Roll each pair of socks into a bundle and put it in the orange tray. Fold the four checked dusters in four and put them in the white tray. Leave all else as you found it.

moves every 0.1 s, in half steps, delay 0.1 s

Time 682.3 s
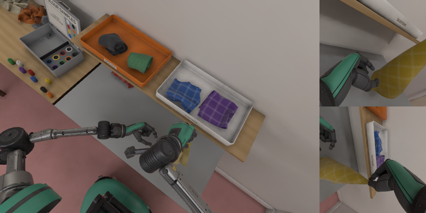C566 R540642279557580482513512598000t515540625i517551626m506545563r490543556l478542551e561614199 L515697294573544448442500418016t515475624i515431625m506457574r490460566l478461560e382680284

R498500494497468500500 L496496508499506498500
R499500496497468500500e521508474 L496496508
R501500494497466500500 L495498506500504500500
R501498494497466500500 L496498505500506500500
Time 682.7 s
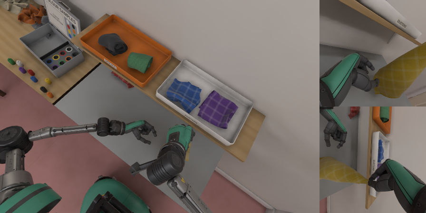C566 R540642278560580495489514598000t515540625i517551625m506545563r490543556l478542551e566616194 L514696296572543445440500420016t515475624i515431625m506457574r490460566l478461560e382678285

R501500494498468501500 L497498507500506500500
R500500497498468501500 L496498508500504500500
R499500496497468500500 L495498506500504500500
R501498494497468500500 L495498506500504500500
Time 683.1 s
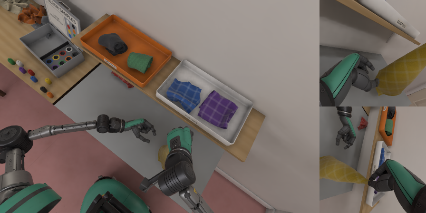C566 R540642278560580508467515593000t515540625i517551625m506545563r490543556l478542551e570620188 L514696297570543443437500422016t515475624i515431625m506457574r490460566l478461560e382677285

R501500494497468500500 L496498508499506498500
R501500494497466500500 L497498507499506498500
R502500496497466500500 L498498504500504500500
R502500496500468500500e511512480 L498500504500504500500
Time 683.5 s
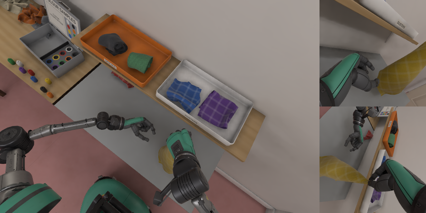C566 R540642277557580521446517582000t515540625i517551625m506545563r490543556l478542551e573624184 L513695299568542440434500425016t515475624i515431625m506457574r490460566l478461560e383678285

R502500496499468498500 L498498504500504500500
R502498496500468497500 L500498503500504500500
R502500496500468497500 L501500502500504500500
R502502496499466498500 L501500502500504500500
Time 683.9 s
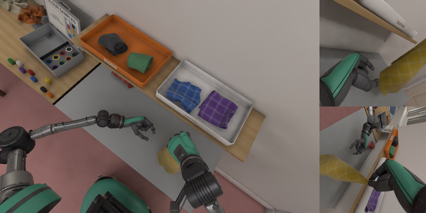C566 R540642277550579536426518564000t515540625i517551625m506545563r490543556l478542551e576627181 L512695300566542438432500427016t515475624i515431625m506457574r490460566l478461560e383679285

R502500496499466498500 L501500502500504500500
R502500496500468497500 L501500502499504498500
R502498496500468497500 L501500502499504498500
R502500496500468497500 L500498503500504500500
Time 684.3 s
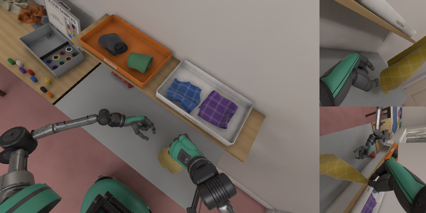C566 R540642277541578547412520544000t515540625i517551625m506545563r490543556l478542551e577631179 L513696300564542436429500429016t515475624i515431625m506457574r490460566l478461560e385680285

R502500496500466497500 L501498502500504500500
R502500496499466498500 L501500502500504500500
R503500498499468498500e501506502 L501500502500504500500
R502500499500468497500 L501500502500504500500
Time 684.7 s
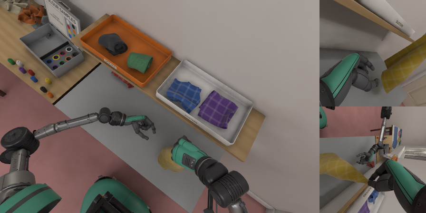C566 R540642276529577557404521521000t515540625i517550625m506545563r490543556l478542551e578635179 L513696300562542434427500431016t515475624i515431625m506457574r490460566l478461560e386681285

R502500496499468496500 L501500502
R502500496498466497500 L500498503500504500500
R502500499499466498500 L500498503499504498500
R502500499500468497500 L501498502499504498500
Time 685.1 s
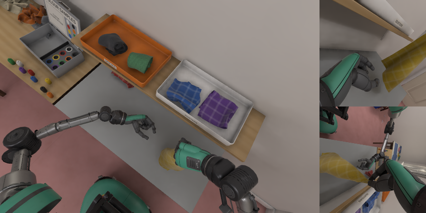C566 R540642276516577562403523496000t515540625i517550625m506545563r490543556l478542551e578637181 L513695301560541432425500434016t515475624i515431625m506457574r490460566l478461560e387682285

R503500498500468497500 L501500502500504500500
R503500498500468497500 L501500502500504500500
R503498498500468497500 L501500502500504500500e505496504
R502498499499472498500
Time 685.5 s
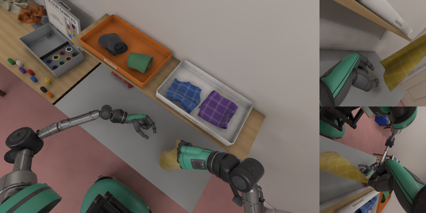C566 R540642276502576565407525473000t515540625i517550625m506545563r490543556l478542551e577638184 L513696301559541430423500436016t515475624i515431625m506457574r490460566l478461560e389684285

R502500499499480498500 L500498500500502500500
R500502500499490498500
hold
hold
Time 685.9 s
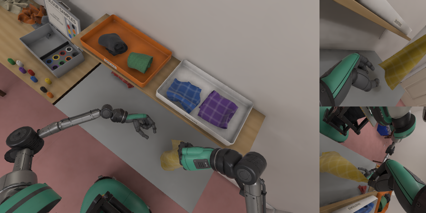C566 R540642276494576564411525462000t515540625i517550625m506545563r490543556l478542551e576639187 L513696301557541429422500437016t515475624i515431625m506457574r490460566l478461560e389683286

hold
hold
hold
hold
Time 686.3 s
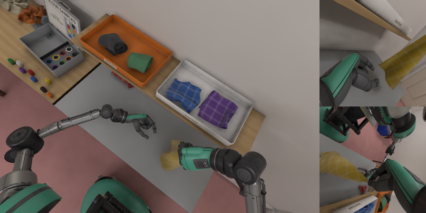C566 R540642276494576564411526462000t515540625i517550625m506545563r490543556l478542551e576639188 L513696301558541429423500437016t515475624i515431625m506457574r490460566l478461560e389683286

R499498498502498499500
hold
hold
hold
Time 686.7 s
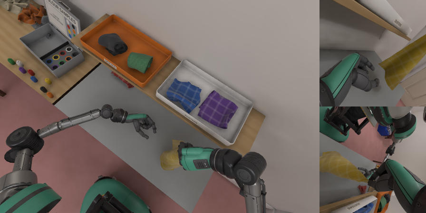C566 R540642276494576565412526461000t515540625i517550625m506545563r490543556l478542551e576639187 L513696301558541429423500437016t515475624i515431625m506457574r490460566l478461560e389683286

hold
hold
hold
hold
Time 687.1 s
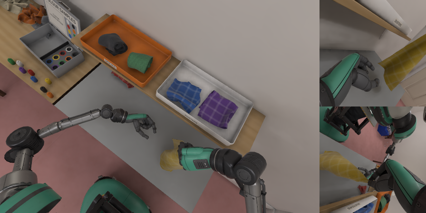C566 R540642276494576565412526461000t515540625i517550625m506545563r490543556l478542551e576639187 L513696301558541429423500437016t515475624i515431625m506457574r490460566l478461560e389683286

hold
hold
hold
hold
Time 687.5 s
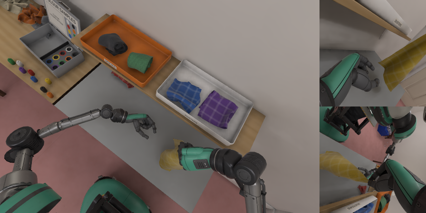C566 R540642275494576565412526461000t515540625i517550625m506545563r490543556l478542551e576639187 L513696301558541429423500437016t515475624i515431625m506457574r490460566l478461560e389683286

hold
hold
hold
hold
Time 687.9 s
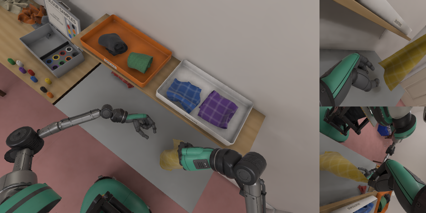C566 R540642275494576565412526461000t515540625i517550625m506545563r490543556l478542551e576639187 L513696301558541429423500437016t515475624i515431625m506457574r490460566l478461560e389683286

hold
hold
hold
hold
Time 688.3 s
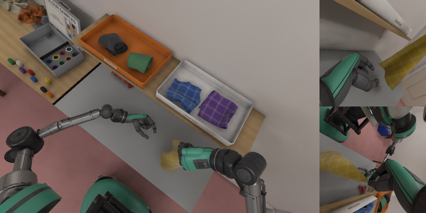C566 R540642275494576565412526461000t515540625i517550625m506545563r490543556l478542551e576639187 L513696301558541429423500437016t515475624i515431625m506457574r490460566l478461560e389683286

hold
hold
hold
hold
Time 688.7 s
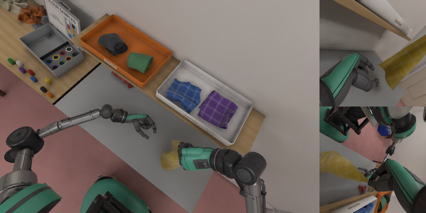C566 R540642276494576565412526461000t515540625i517550625m506545563r490543556l478542551e576639187 L513696301558541429423500437016t515475624i515431625m506457574r490460566l478461560e389683286

hold
hold
hold
hold
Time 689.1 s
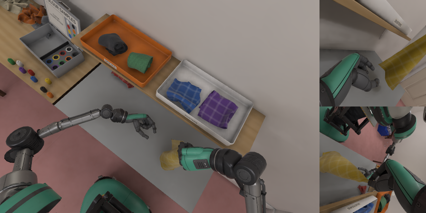C566 R540642275494576565412526461000t515540625i517550625m506545563r490543556l478542551e576639187 L513696301558541429423500437016t515475624i515431625m506457574r490460566l478461560e389683286

hold
hold
hold
hold
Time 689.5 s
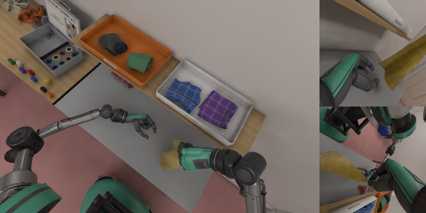C566 R540642275494576565412526461000t515540625i517550625m506545563r490543556l478542551e576639187 L513696301558541429423500437016t515475624i515431625m506457574r490460566l478461560e389683286

hold
hold
hold
hold
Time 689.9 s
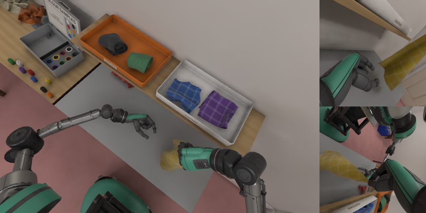C566 R540642275494576565412526461000t515540625i517550625m506545563r490543556l478542551e576639187 L513696301558541429423500437016t515475624i515431625m506457574r490460566l478461560e389683286

hold
hold
hold
R498500494500496500500 L503500500499504498500
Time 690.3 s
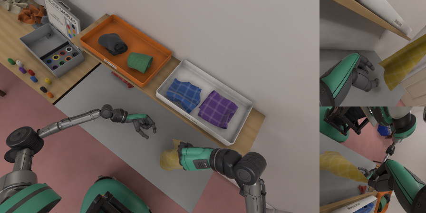C566 R540642275494576565412526461000t515540625i517550625m506545563r490543556l478542551e576639187 L513696301558541429423500437016t515475624i515431625m506457574r490460566l478461560e389683286

R495500489500492500500 L509500499499508498500
R493500486499488498500 L512502496499510498500
R489500484499484498500e500498497 L514502495496512498500
R487500482500482500500e500498497 L515502497496514498500
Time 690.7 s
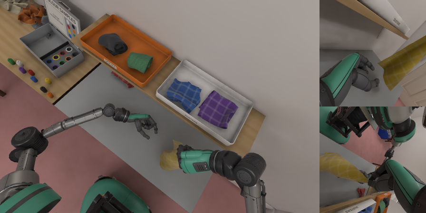C566 R539642274491576564414527457000t515540625i517550625m506545563r490543556l478542551e576639187 L515696301554540426420500441016t515475624i515431625m506457574r490460566l478461560e392685286

R490498482502484499500 L515500497498514497500
R490500482502484499500 L515502494498512497500
R489502481500484500500 L515502494496512498500
R487500482500484500500 L515502497497514500500
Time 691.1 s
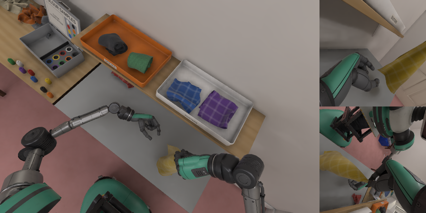C566 R536642270484576563420528446000t515540625i517550625m506545563r490543556l478542551e577639186 L518696300547537420414500449016t515475624i515431625m506457574r490460566l478461560e399688287

R489500484499484498500 L515502497499514498500
R490500485499486498500 L512502496498512497500
R492500489500488500500 L509502496497508500500
R495500493 L505500497500504500500
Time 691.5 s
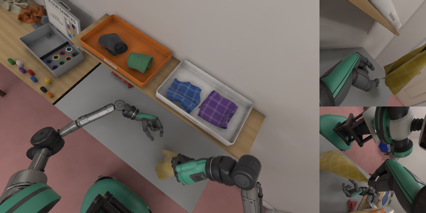C566 R533642266476576561428528437000t515540625i517550625m506545563r490543556l478542551e577640187 L521697299539534414409500459016t515475624i515431625m506457574r490460566l478461560e407689288

hold
L500498500500500500500
hold
hold
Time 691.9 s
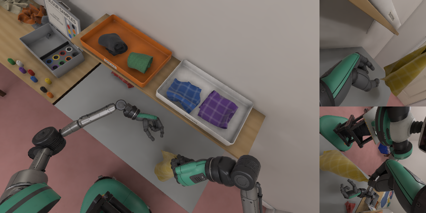C566 R533642265475576560429528436000t515540625i517550625m506545563r490543556l478542551e577640187 L521697298538534414409500460016t515475624i515431625m506457574r490460566l478461560e408690288

hold
hold
hold
hold
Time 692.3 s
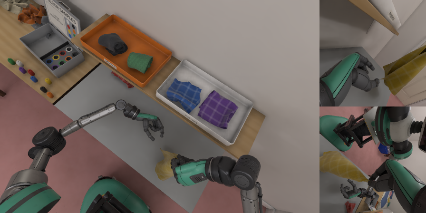C566 R533642265475576560429528436000t515540625i517550625m506545563r490543556l478542551e577640187 L521697298538534414409500460016t515475624i515431625m506457574r490460566l478461560e408690288

hold
hold
hold
hold
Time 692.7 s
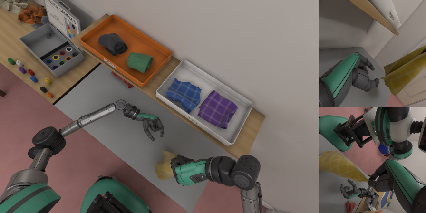C566 R533642265475576560429528436000t515540625i517550625m506545563r490543556l478542551e577640187 L521697298538534414409500460016t515475624i515431625m506457574r490460566l478461560e408690288

hold
hold
hold
hold
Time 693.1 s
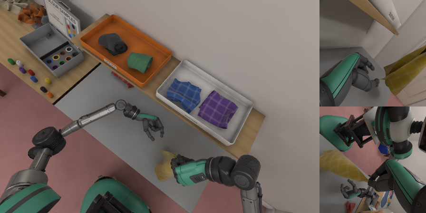C566 R533642265475576560429528436000t515540625i517550625m506545563r490543556l478542551e577640187 L521697298538534414409500460016t515475624i515431625m506457574r490460566l478461560e408690288

hold
hold
hold
hold
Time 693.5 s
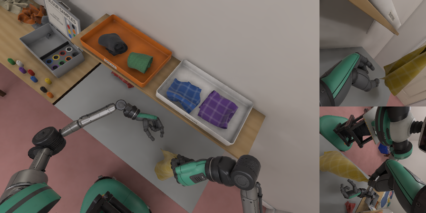C566 R533642265475576560429528436000t515540625i517550625m506545563r490543556l478542551e577640187 L521697298538534414409500460016t515475624i515431625m506457574r490460566l478461560e408690288

hold
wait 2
L503502493
L509506484
L513510476
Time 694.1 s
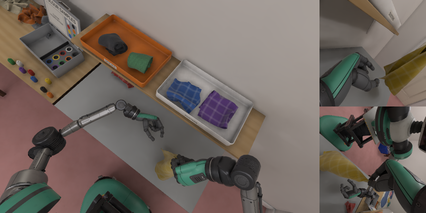C566 R533642265475576560429528436000t515540625i517550625m506545563r490543556l478542551e577640187 L521697298538534414409500460016t515475624i515431625m506457574r490460566l478461560e408690288

L514510471
L516510467
L517510469
L515510470
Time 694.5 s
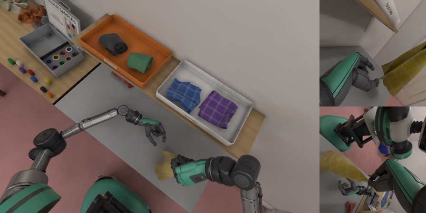C566 R533642265475576560429528436000t515540625i517550625m506545563r490543556l478542551e577640187 L524699292538534414409500460016t515475624i515431625m506457574r490460566l478461560e408692287

L514512471
L512510475
L508506480
L504504488
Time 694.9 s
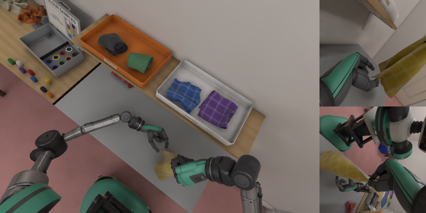C566 R533642265475576560429528436000t515540625i517550625m506545563r490543556l478542551e577640187 L527702286538534414408500460016t515475624i515431625m506457574r490460566l478461560e409693285

hold
hold
hold
L502500499t500496500i500505500
L502500496
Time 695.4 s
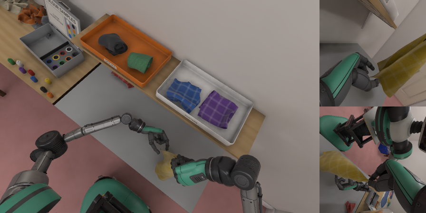C566 R533642265475576560429528436000t515540625i517550625m506545563r490543556l478542551e577640187 L528702284538534414408500460016t515475624i515431625m506457574r490460566l478461560e409694285

L502500496t500496500i500505500
Lt500496500i500505500
Li500505500
Lt499496500i500505500
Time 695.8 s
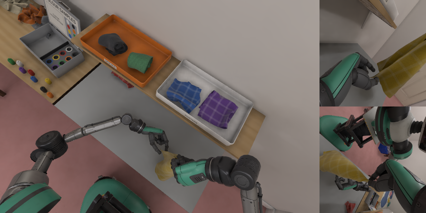C566 R533642265475576560429528436000t515540625i517550625m506545563r490543556l478542551e577640187 L528703284538534414408500460007t516469624i516438626m506457574r490460566l478461560e409694285

Lt499496500i500505500
Lt500496500i501505500
Lt500496500i501506500
Lt500496500i501506500
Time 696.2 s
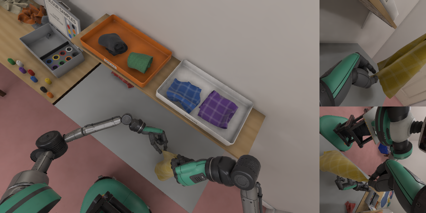C566 R533642265475576560429528436000t515540625i517550625m506545563r490543556l478542551e577640187 L528703284538534414409500460000t515465624i516444626m506457574r490460566l478461560e409694285

Lt500496500
Lt500496500i500504499
Lt500495500i501506498
Lt500494500
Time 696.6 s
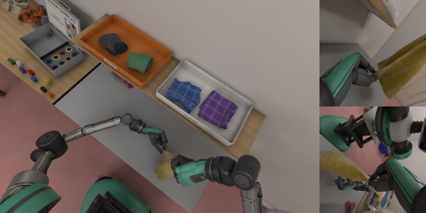C566 R533642265475576560429528436000t515540625i517550625m506545563r490543556l478542551e577640187 L528703284538534414409500460000t515462625i516447626m506457574r490460566l478461560e409694285

Lt500493499i500503499
Lt502486495i502512496m500500499r500500499l501500499
Lt503476490i504523490m500500497r500500497l501500497
Lt504469485i506531484
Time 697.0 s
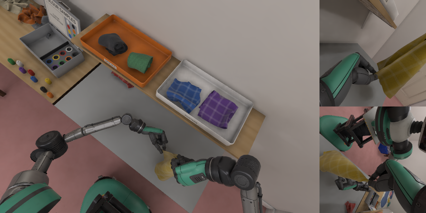C566 R533642265475576560429528436000t515540625i517550625m506545563r490543556l478542551e577640187 L528703284538534414409500460000t515461625i517447626m506456574r490460565l479461559e409694285

Lm500500497r500500497l501500497
Lm500500497r500500497l501500498
Lm500500497r500500497l500500498
Lm500500497r500500497l500500498
